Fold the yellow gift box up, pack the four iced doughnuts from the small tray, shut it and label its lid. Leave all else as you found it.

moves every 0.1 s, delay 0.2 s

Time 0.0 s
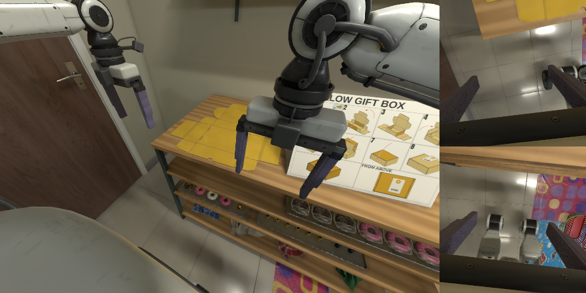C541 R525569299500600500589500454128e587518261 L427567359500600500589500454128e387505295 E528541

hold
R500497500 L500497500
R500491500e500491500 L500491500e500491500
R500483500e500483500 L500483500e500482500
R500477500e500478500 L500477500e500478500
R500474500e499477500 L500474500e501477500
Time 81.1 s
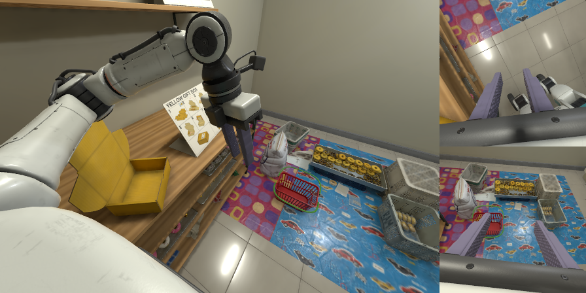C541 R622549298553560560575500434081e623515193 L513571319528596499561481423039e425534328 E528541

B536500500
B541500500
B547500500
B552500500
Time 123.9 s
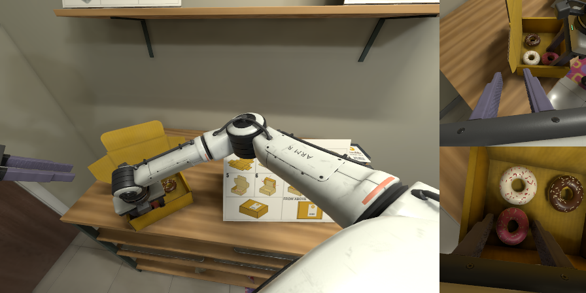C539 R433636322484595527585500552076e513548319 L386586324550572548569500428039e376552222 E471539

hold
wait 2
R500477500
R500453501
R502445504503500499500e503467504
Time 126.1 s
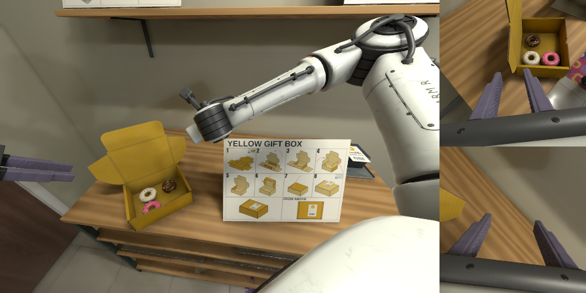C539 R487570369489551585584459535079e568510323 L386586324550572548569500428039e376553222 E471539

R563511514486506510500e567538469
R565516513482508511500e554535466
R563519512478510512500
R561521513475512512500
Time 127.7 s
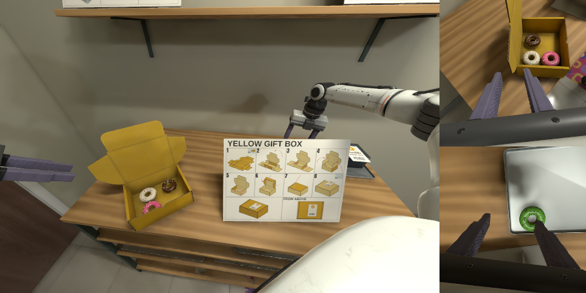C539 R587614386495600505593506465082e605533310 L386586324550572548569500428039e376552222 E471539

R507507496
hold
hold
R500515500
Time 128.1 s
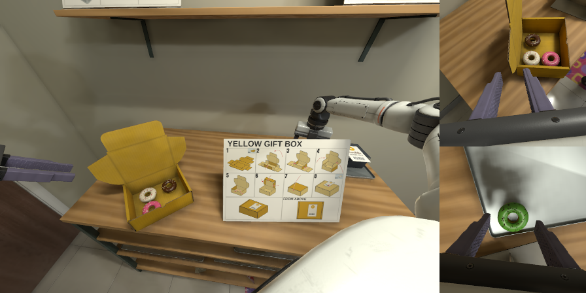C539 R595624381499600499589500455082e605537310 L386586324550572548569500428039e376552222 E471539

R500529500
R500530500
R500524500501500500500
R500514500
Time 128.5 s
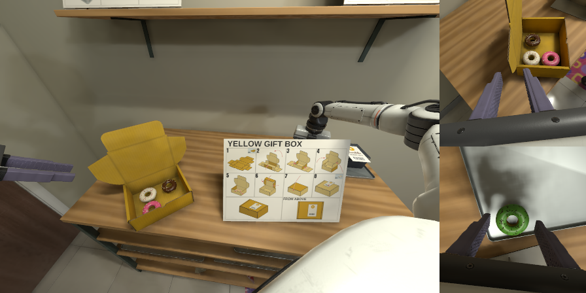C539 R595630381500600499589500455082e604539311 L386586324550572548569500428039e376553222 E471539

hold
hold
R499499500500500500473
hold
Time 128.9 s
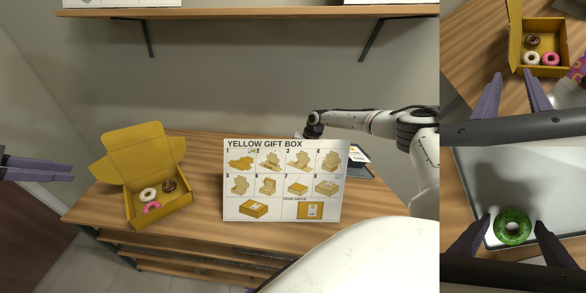C539 R595637381500600500589500455082e603541312 L386586324550572548569500428039e376553222 E471539

R500500500
hold
hold
hold
R500498500
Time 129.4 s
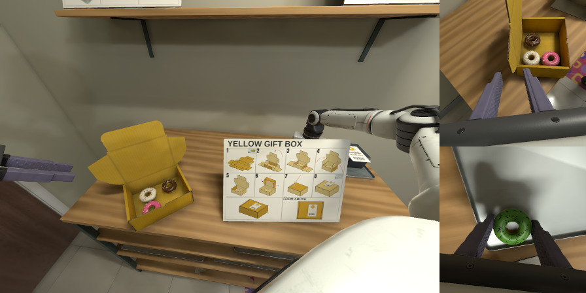C539 R595637381500600500589500455066e603541312 L386586324550572548569500428039e376552222 E471539

R500489500
R500478500
R500470500
R500469500
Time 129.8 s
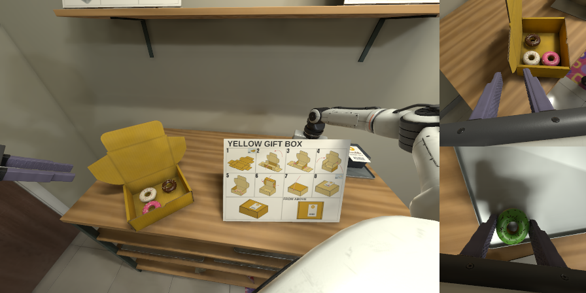C539 R595634381500600500589500455058e603540312 L386586324550572548569500428039e376552222 E471539

R500480499
hold
hold
hold
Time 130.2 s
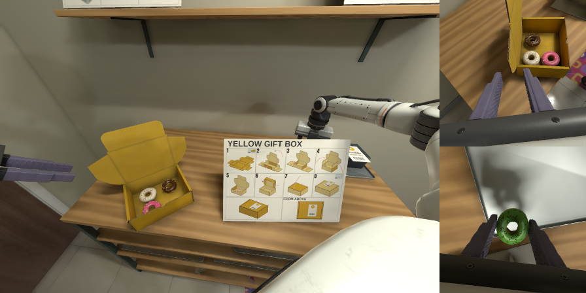C539 R595623381500600500589500455057e606538309 L386586324550572548569500428039e376553222 E471539

hold
hold
R481478504500495500500
R461456508500490500500e490485508
R448453505500488499500e486482511
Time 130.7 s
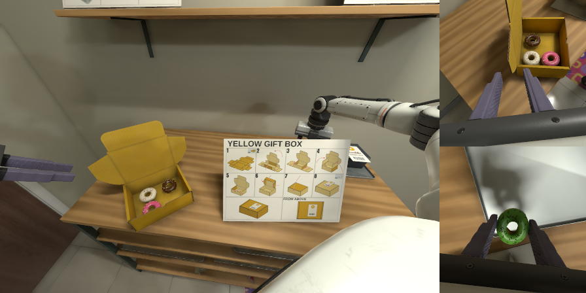C539 R595623381500600500590500455057e606538309 L386586324550572548569500428039e376552222 E471539

R443462500500489499500e484484512
R439473495499489500500
R436481491499489501500
R434487489500489500500
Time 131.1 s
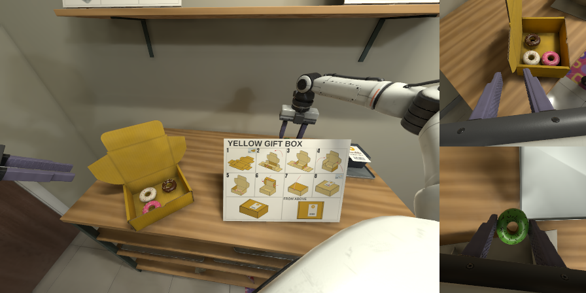C539 R571604383501600500596499472057e601531313 L386586324550572548569500428039e376552222 E471539

R433492488500489500500e473489515
R432495487499489501500e468489516
R432496486499489501500e464491516
R433497485500489501500
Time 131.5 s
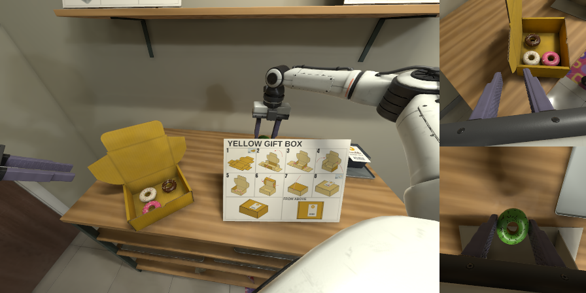C539 R541599378501600500599499489057e591526319 L386586324550572548569500428039e376552222 E471539

R433498484500488501500
R434499481500488501500
R435499478500488501500e457495508
R437500474500488501500e457494505
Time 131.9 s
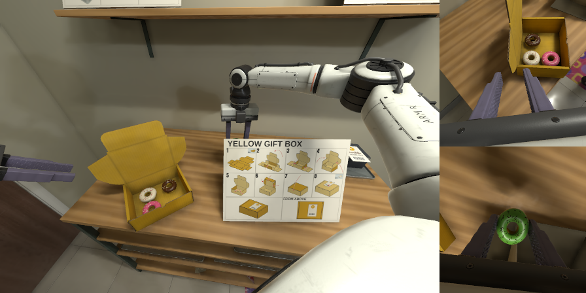C539 R515597372501600500600499505057e574523326 L386586324550572548569500428039e376552222 E471539

R439502470500488500500e457497502
R441506466500489500500e458501500
R443510464500489501500e458503498
R446515462500489501500e459506496
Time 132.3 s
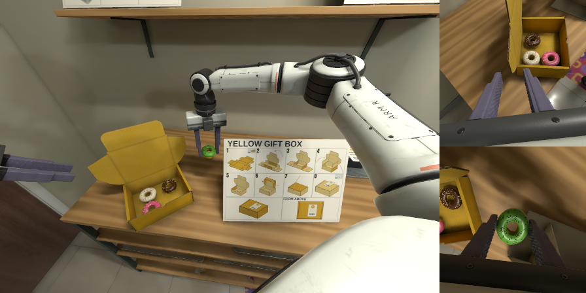C539 R483598358501600500597499525057e553522329 L386586324550572548569500428039e376552222 E471539

R450520461500489501500e459511495
R457527464500489501500e463515494
R466535470500489501500e468516493
R478541481500491501500
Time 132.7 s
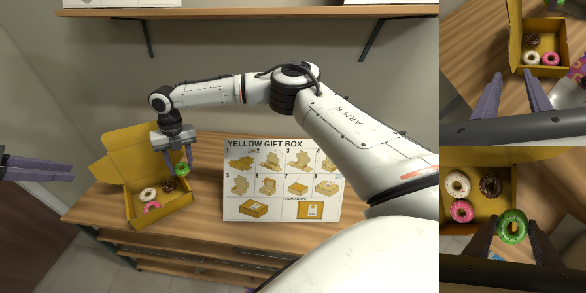C539 R460606341501600500591500541057e534525327 L386586324550572548569500428039e376552222 E471539

R489545490500494501500
R497549496
R500549499500499500520
R500533500
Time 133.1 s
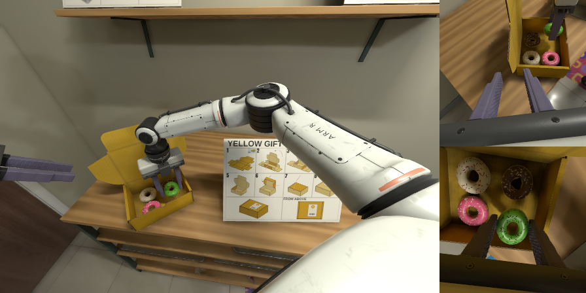C539 R451625333500600500586500552057e523534324 L386586324550572548569500428039e376552222 E471539

R500515501
R500504501
hold
R500500500
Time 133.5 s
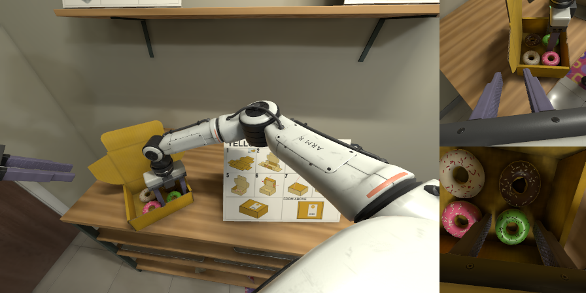C539 R452637333501600500585500552077e521543323 L386586324550572548569500428039e376552222 E471539

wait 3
R500477500e504483502
R500454500500500501497e508471504
R501445501501497501500e511467503
R503445502501492502500e514469503
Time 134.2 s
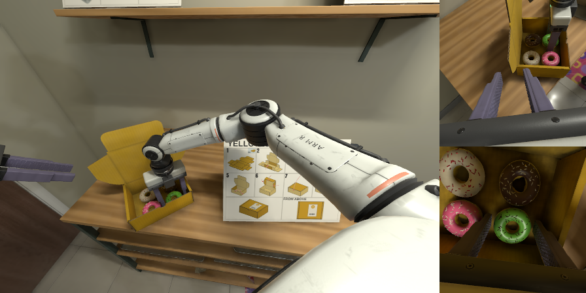C539 R452634333500600500585500552077e521541324 L386586324550572548569500428039e376552222 E471539

R506441508501482505500e524471505
R510439513501472507500e533475506
R514441520503468509483e538481506
R516444527504467510472e538484504
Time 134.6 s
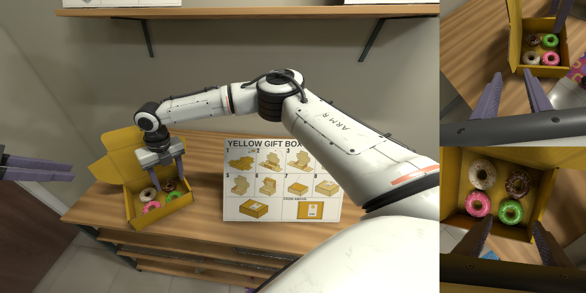C539 R453608335495600502577503564074e530526326 L387586324550572548569500428039e376552222 E471539

R517451535504466510500
R517457543505465510494
R516471551505465509500
R512486555505466509500
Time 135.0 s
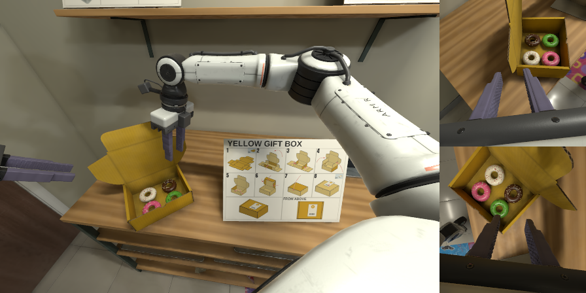C539 R458585344481598501541507591046e546520328 L386586324550572548569500428039e376552222 E471539

R503507546503469508500
R496523534502472507500
R495521519502481505500
R497510507502492502500
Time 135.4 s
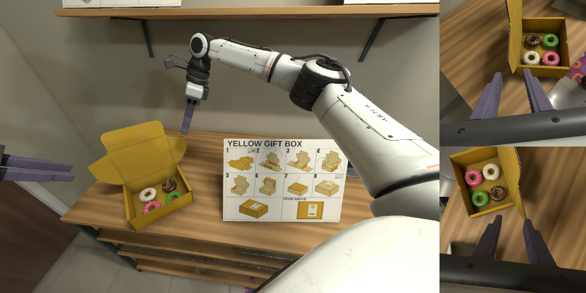C539 R464576369467594492484503599040e546525329 L386586324550572548569500428039e376552222 E471539

hold
hold
hold
hold
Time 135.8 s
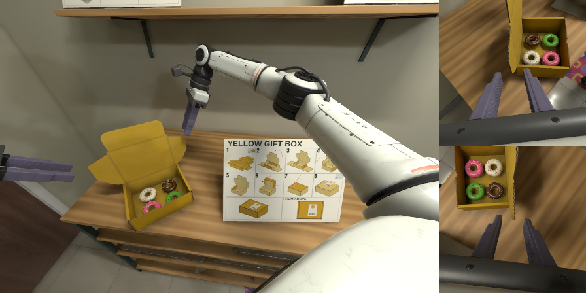C539 R463581373464592487467500594040e539529329 L386586324550572548569500428039e376552222 E471539

R498505499500502499500 L508511507
R495511498499504499500 L515521515499500499500
R494516498499504499500 L517525518
R494517498499503500500e499504501 L516524517
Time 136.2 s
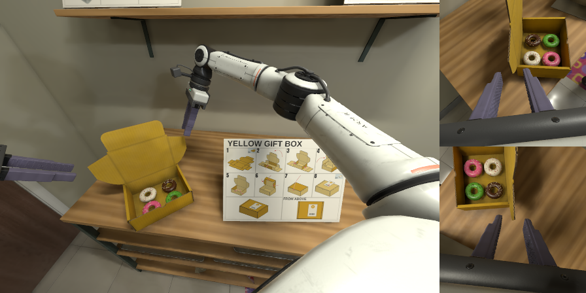C539 R463582373465593488468500595040e539530329 L388587325550572548569500428039e376553223 E471539

R492518497 L516523515
R492519496500500500473 L515520513500500500473
R496513495 L510512506
R501504494500501500461 L506504498500499500461
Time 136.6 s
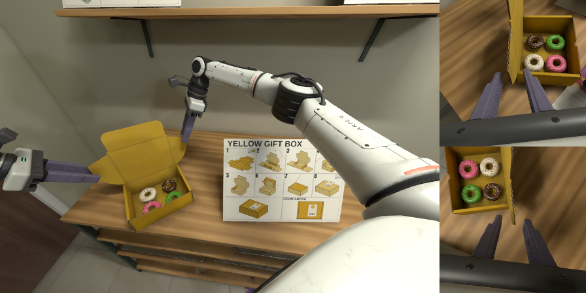C539 R460590372465593488472501596040e538532329 L395598333551572547569499428039e380558229 E471539

R503500494 L503499495
R503499495500501500500 L502500496500498501500
R502500493501510501500 L504501497501489501500
R503501489503520502500 L507502494503479502500
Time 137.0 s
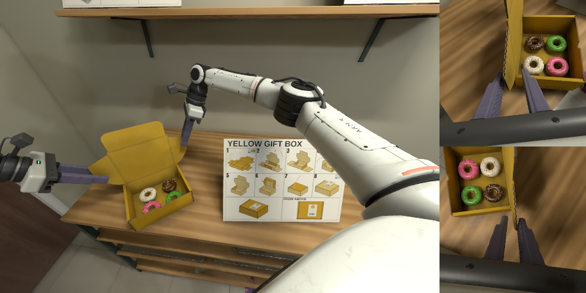C539 R459593370465593489473502596019e541534329 L398601334551572547569498428033e380560228 E471539

R503501484503525502500 L509503492503474502500e486500459
R502502483503528503500 L511503492503472501500e490498467
R500502484503528503500e521487497 L512504492504471501500e497508477
R500502484502527503500e511487497 L513504493503472500500e503516490
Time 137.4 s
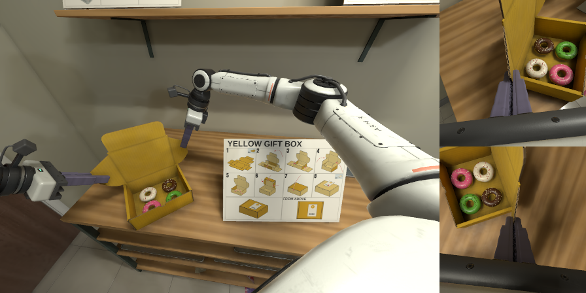C539 R461593365461592502498497600002e554532330 L401602331534571562586503449002e375561215 E471539

R499502484501528504500e503488498 L512504495503473500500
R496503485501529505500 L512505498504472499500
R494503486501529506500 L512505499505470499500
R493503486501529506500 L512505501505470498500
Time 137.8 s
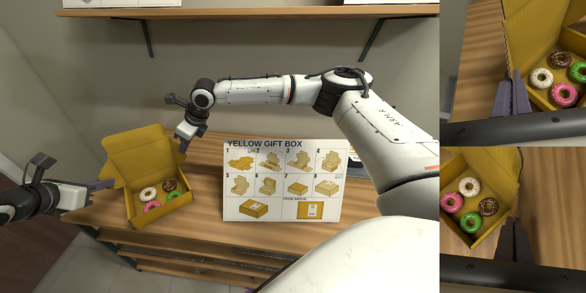C539 R461594359461590521535494593002e561527329 L406602328506567574599506487002e376566209 E471539

R492503487501529507500 L512505502506470498500
R491504488501529507500 L511505502506470497500
R493503490500524506500e474499499 L510504502505475497500
R496502494499513504500 L505503501502487499500
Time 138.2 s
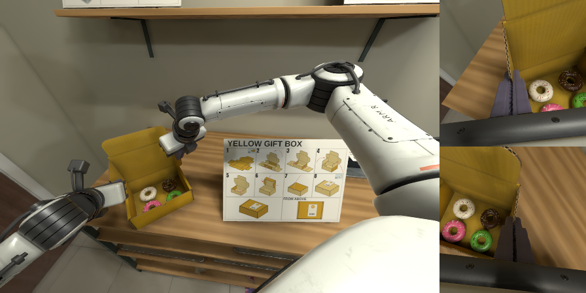C539 R458595352468585543577497564002e553525329 L412603328467558574592503539002e387580222 E471539

L501502500500497499500
L500502499
hold
R500500500500500500500
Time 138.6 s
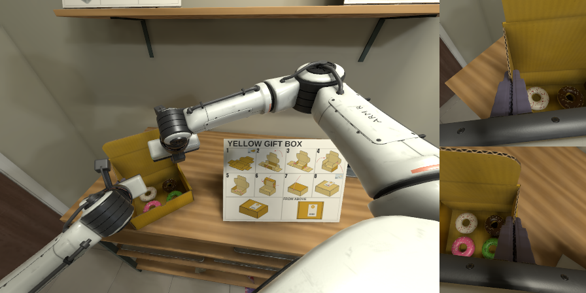C539 R456596349474583550589502545002e546525329 L414603329451555567580498560002e396585231 E471539

R500501500 L500503499500500500500
R505507495507500504500 L503507496506499504500
R511514487515500508500 L507512491514499509500
R514518484519499510500 L509515487518501512500e501516477
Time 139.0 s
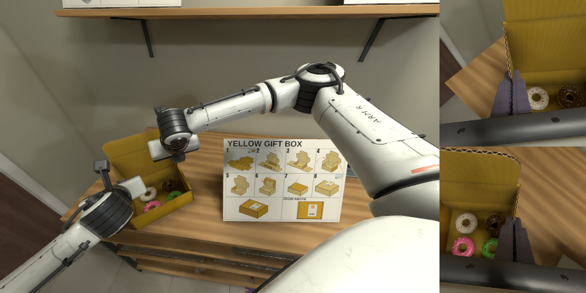C539 R456596349473583550589502545002e546525329 L414603328451555568580498559002e396586231 E471539

R513519485519498510500 L508515487517503513500
R513519487519496509500 L506515488516504514500
R512519489519495507512e493529500 L506515489515505514500e502507487
R508512492513497505500e493519499 L504510492510503510500e502506490
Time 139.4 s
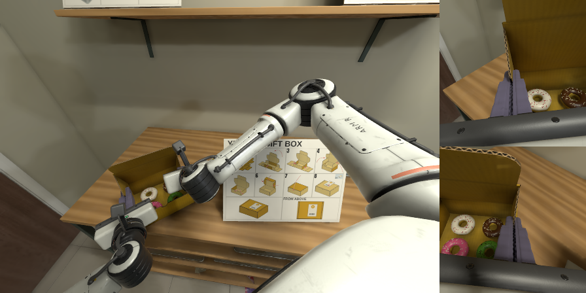C539 R462604342459558571587502549002e549534330 L418610323446523581583497556002e397592221 E471539

L501504497504501504500
R500500499
R500499499
R507493488
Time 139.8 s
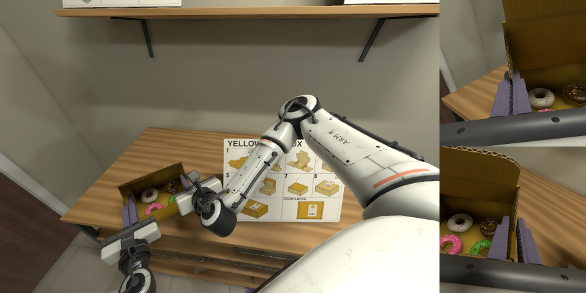C539 R465609340453543577585500552014e547543330 L420613321448507585585500552002e398595216 E471539

R516485476500500499505
R524483488500498495500e516484502
R529485510499497488512e531466500
R522484522499495479500
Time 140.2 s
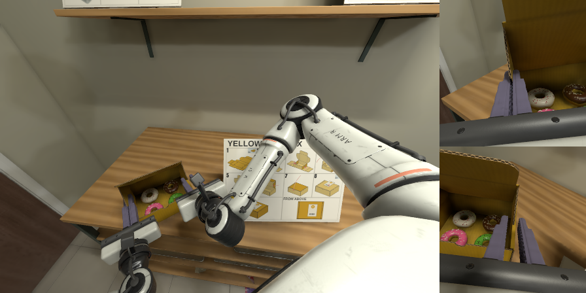C539 R468605334453544577585500552019e547542330 L420613321448507585585500552002e398595216 E471539

R510480524499493471511
R502476521498491468500 L500500500
R500475518497489469509
R497477512496483473500
